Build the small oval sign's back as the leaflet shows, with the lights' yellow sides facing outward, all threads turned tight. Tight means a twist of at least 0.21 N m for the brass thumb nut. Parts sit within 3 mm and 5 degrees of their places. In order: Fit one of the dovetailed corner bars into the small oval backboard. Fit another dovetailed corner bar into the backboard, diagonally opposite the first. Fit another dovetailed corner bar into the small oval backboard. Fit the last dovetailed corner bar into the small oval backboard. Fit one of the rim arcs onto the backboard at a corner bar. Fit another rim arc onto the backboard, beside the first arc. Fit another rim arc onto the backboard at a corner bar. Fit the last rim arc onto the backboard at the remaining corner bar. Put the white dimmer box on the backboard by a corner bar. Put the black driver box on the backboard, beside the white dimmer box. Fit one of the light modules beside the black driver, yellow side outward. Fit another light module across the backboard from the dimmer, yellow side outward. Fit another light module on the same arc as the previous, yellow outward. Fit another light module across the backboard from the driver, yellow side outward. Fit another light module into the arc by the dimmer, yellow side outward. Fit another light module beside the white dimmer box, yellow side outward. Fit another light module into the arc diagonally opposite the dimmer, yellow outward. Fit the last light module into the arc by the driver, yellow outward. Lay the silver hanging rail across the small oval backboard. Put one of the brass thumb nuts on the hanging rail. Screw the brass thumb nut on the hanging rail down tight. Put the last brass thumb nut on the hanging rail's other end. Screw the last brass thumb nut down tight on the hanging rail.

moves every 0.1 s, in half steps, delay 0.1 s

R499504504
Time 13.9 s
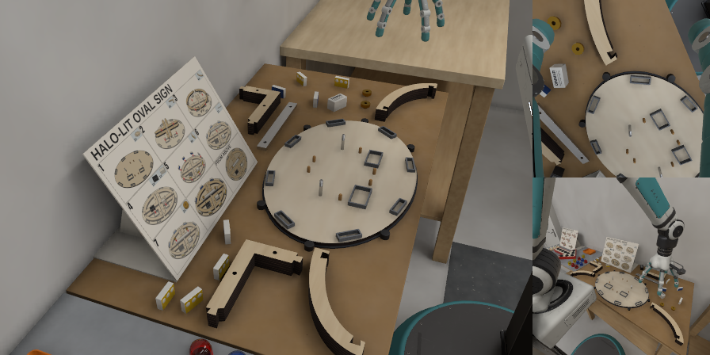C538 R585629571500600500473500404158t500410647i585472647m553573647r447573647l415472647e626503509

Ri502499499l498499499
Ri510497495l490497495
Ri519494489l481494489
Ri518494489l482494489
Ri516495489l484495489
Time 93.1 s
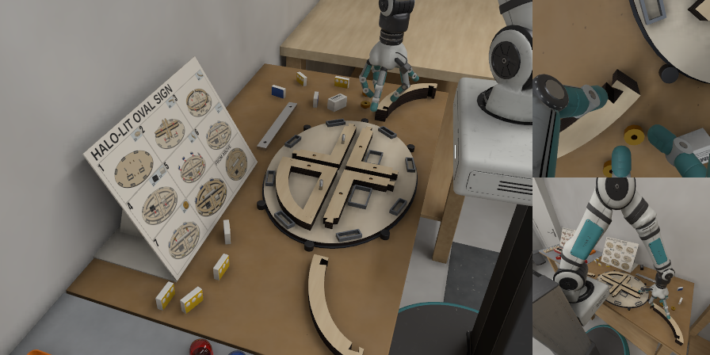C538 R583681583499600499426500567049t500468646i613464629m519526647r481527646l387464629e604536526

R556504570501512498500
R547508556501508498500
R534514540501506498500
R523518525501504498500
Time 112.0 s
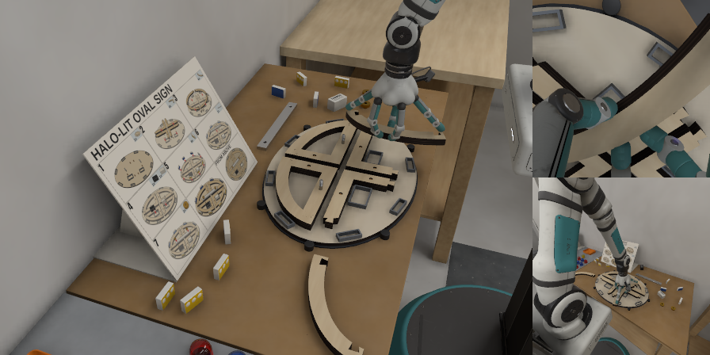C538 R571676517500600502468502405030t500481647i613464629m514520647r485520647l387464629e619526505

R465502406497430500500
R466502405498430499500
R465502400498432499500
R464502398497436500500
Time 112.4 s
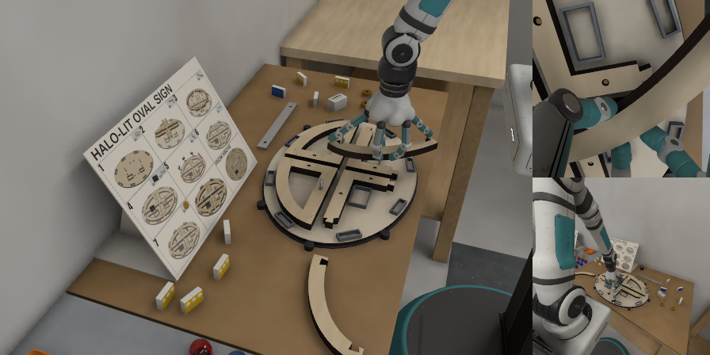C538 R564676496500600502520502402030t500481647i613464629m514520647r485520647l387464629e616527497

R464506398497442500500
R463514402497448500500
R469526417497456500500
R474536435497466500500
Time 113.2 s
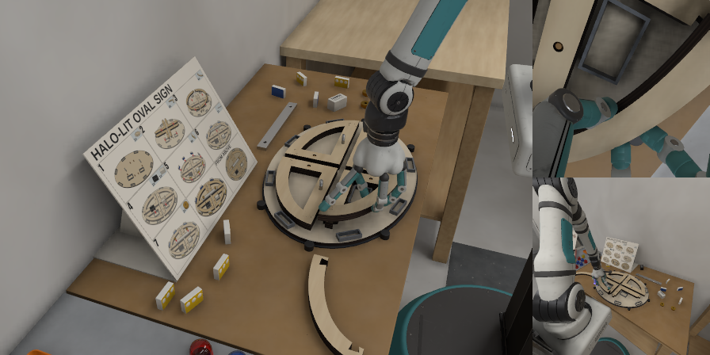C538 R555686469499600501566501425030t500481647i613464629m514520647r485520647l387464629e603534484

hold
hold
R499504504497498497500
R499508504494498498500
R502510504494498498500
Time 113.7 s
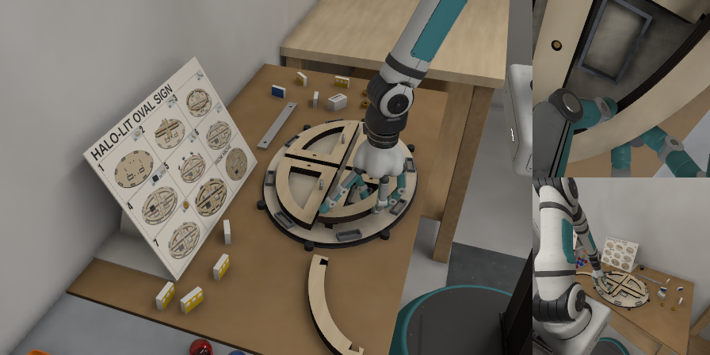C538 R555686469500600499566500425030t500481647i613464629m514520647r485520647l387464629e603534484

R502508504494498498500
hold
hold
hold
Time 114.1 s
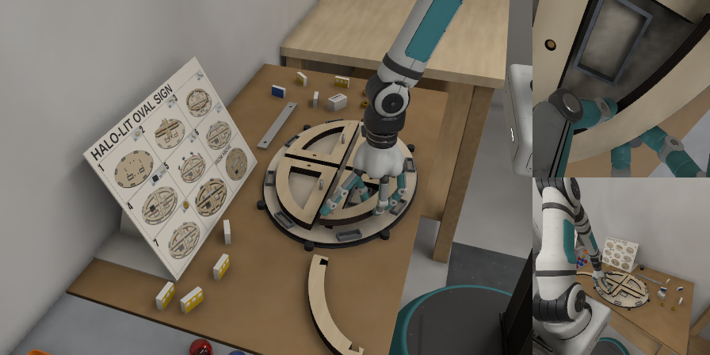C538 R556687469501600496567497426030t500481647i613464629m514520647r485520647l387464629e602535485

R499504502
R500504503
R500506503501502498500
R500508503
R499512502500500500500
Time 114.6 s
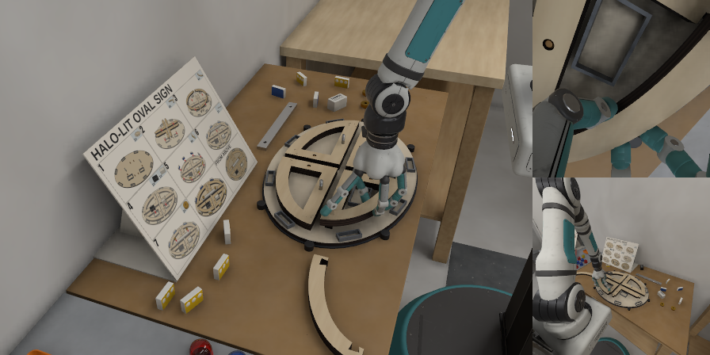C538 R556687468501600497566497425030t500481647i613464629m514520647r485520647l387464629e601535484

R497512503
R499512504
R499514504
R499514504
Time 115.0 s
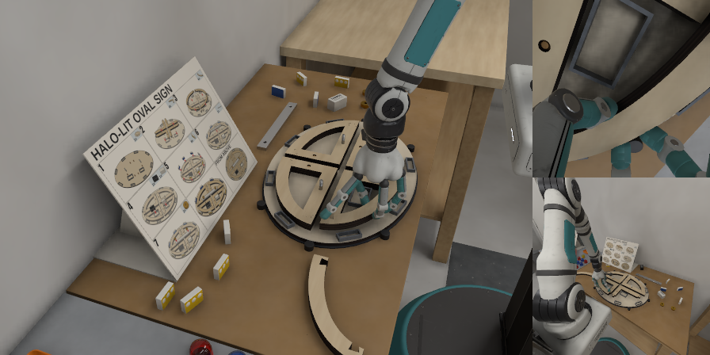C538 R556690468501600497567497425030t500481647i613464629m514520647r485520647l387464629e599537484

R497512503
R499512504
R499512504
R499510504
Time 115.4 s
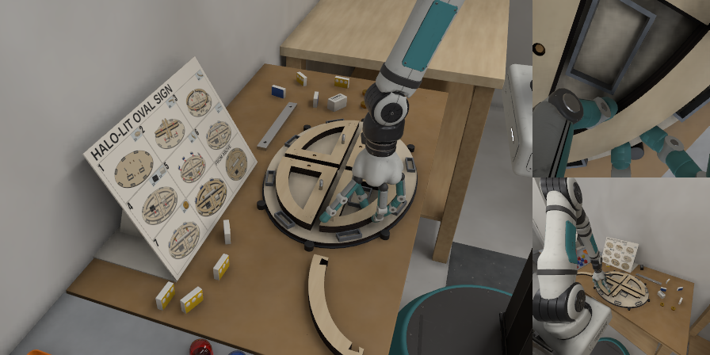C538 R556692469501600497567497425030t500481647i613464629m514520647r485520647l387464629e598538484

hold
R500504503
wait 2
Rt500501500m500499500r500500499
Rt500501500m500500501r501500500
Rt500499500m500501500r500501500
Rm501500499r499500500
R497502503t500499499m501501499r499500500
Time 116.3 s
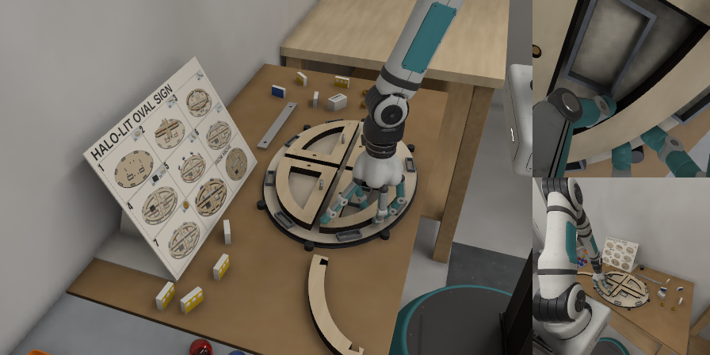C538 R556693469501600497567497425033t500479647i613464629m514521647r485521647l387464629e598538483

R497496503r499501500
R496478499500498500500t500495499m503504500r497504500
R491462489500494500500t500490500m505506500r496506500
R475464462500486500500r496505499
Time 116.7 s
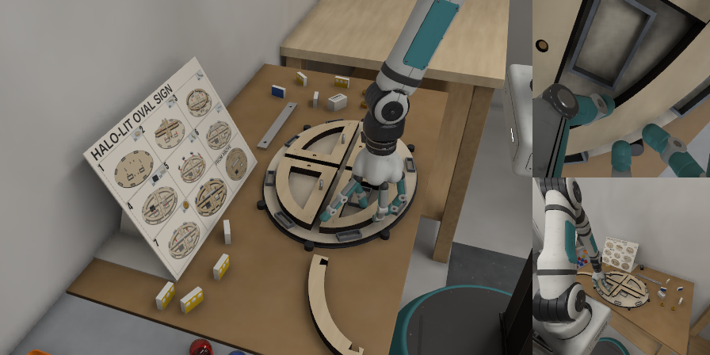C538 R556688467501600497568498427041t500474646i613464629m517525647r482524647l387464629e601536484

R458476432500474500500m502502500r498502499
R447488412500464500500
R442496405500456500500m500499500
R444502403502452501500
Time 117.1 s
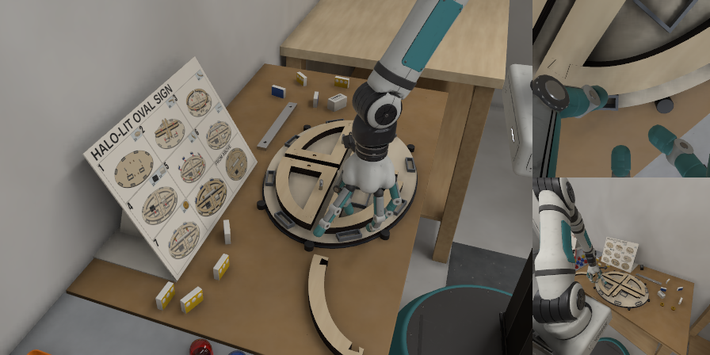C538 R545684449501600498584498446049t500468647i613464629m519527647r481526646l387464629e599539475

R444502403500450503500
R444502403499448502500
R444502406500450500500
R447506412500456500500
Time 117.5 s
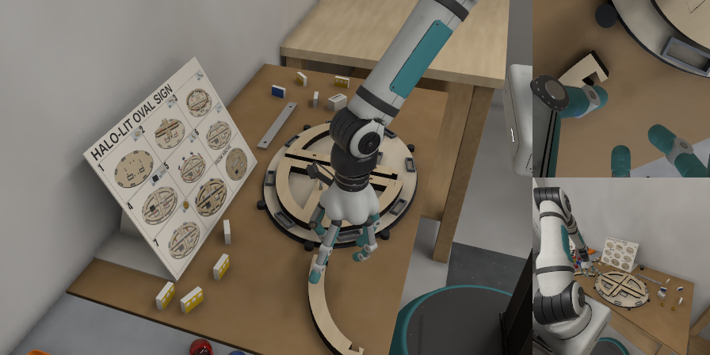C538 R533684428501600500598499481049t500468647i613464629m519526647r481526646l387464629e594547465

R450508417499462502500
R457512431499472502500
R466518444499480502500
R478524465499486502500
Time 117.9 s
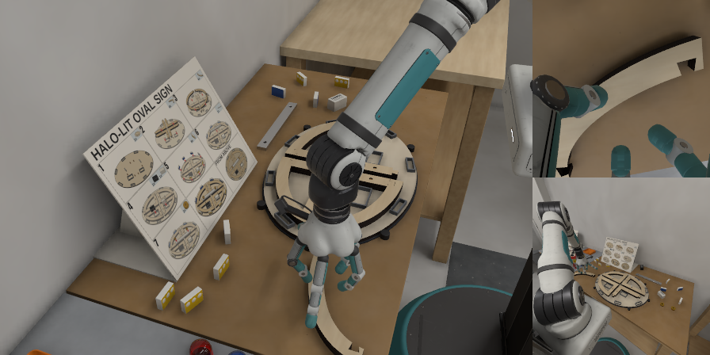C538 R524686412501600501600499504049t500468647i613464629m519526647r481526646l387464629e589557457

R486526480500492500500
R492518493
hold
R499502504497500500500
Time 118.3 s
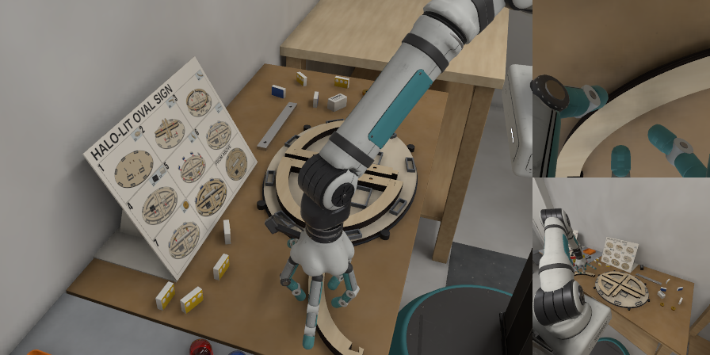C538 R522690409501600501600499507049t500468647i613464629m519526647r481526646l387464629e588561454

hold
hold
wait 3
R500500503
hold
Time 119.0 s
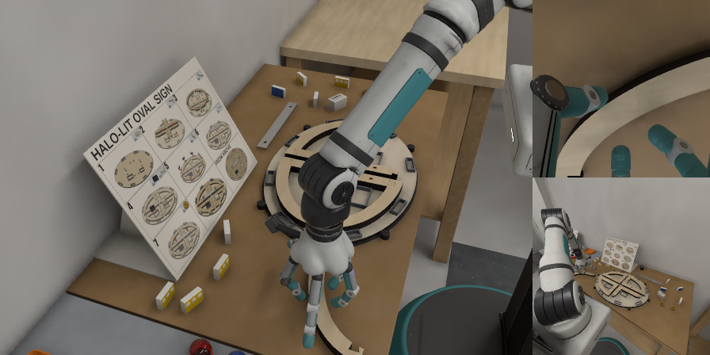C538 R523689409500600500600500507049t500468647i613464629m519526647r481526646l387464629e588561455

hold
hold
R497512503
R496520505502500501500
R496526505
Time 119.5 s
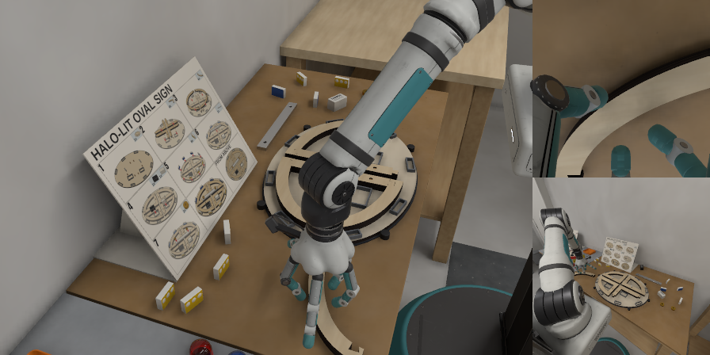C538 R523691409500600500600500507049t500468647i613464629m519526647r481526646l387464629e587562454

R497524503499500502500
R500522503
R500514503
R500508503
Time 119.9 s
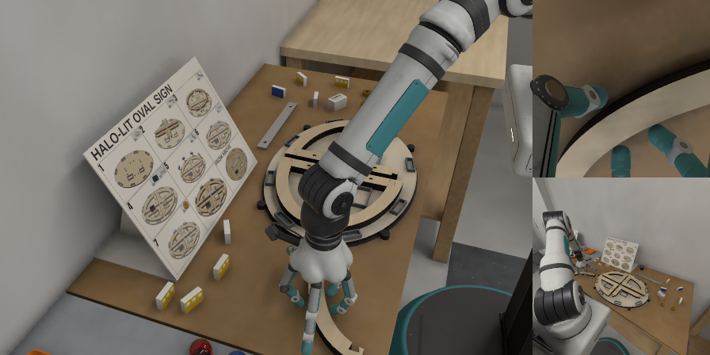C538 R522695409500600500600500507049t500468647i613464629m519526647r481526646l387464629e586564454

hold
R499502504
hold
Rt500510500m495493500r505494500
Rt500514500
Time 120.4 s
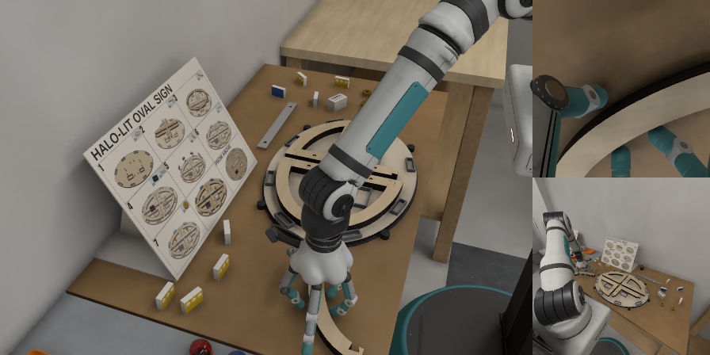C538 R522695409499600500600501507046t500470647i613464629m519525647r481525647l387464629e586564454

Rt500512500
Rr502497500
Rt500506499m498497499r502497500
Rt500508497m497496498r503495499
Rt500510495m496494497r504493498
Rt500511494m496493497r504492497
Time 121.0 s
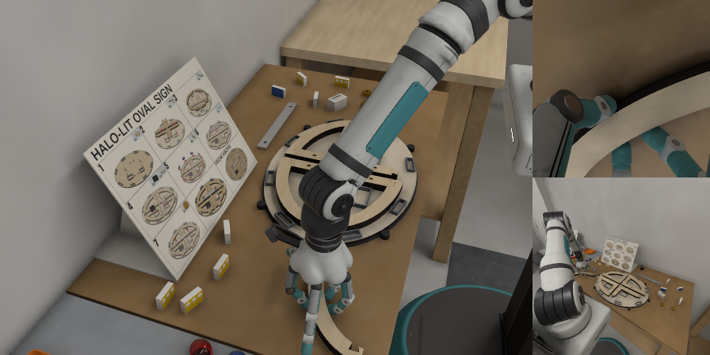C538 R522695409499600500600501507031t500481647i613464629m515522647r485522648l387464629e586564454

Rt500512493m496491496r504490496
Rt500512492m496490495r504489494
hold
hold
hold
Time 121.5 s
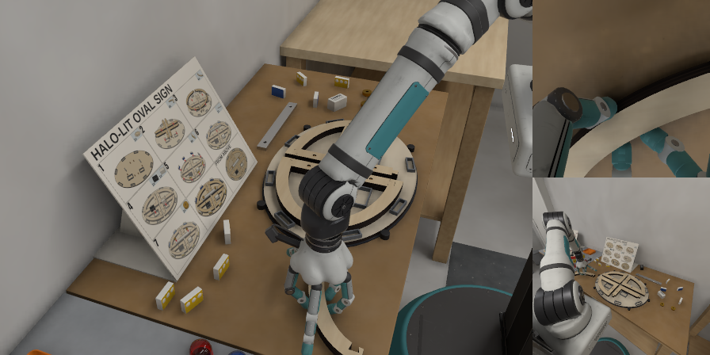C538 R522696409500600500600500507030t500480646i613464629m514521646r486520647l387464629e586564454

R499480504500504500500
R502458507500512500500
R509434521500526500500
R517424541498538499500
